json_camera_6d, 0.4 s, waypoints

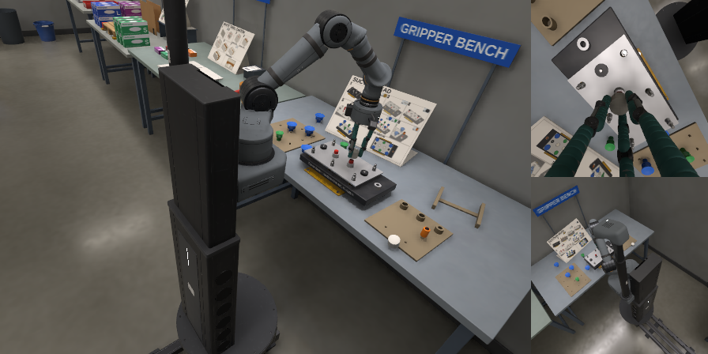R 343 -97 1214, -9 80 60, -72 36 -59, 34. Base. Camera 748, 8 -80 -59
{"arm": {"position": [0.343, -0.097, 1.214], "rotation": [0.688, 0.480, -0.545, -0.721, 0.363, -0.591], "gripper": 0.034}, "base": [0.000, 0.000, 0.000]}

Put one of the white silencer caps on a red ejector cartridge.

{"arm": {"position": [0.340, -0.082, 1.224], "rotation": [0.688, 0.480, -0.545, -0.721, 0.362, -0.591], "gripper": 0.028}, "base": [0.000, 0.000, 0.000]}
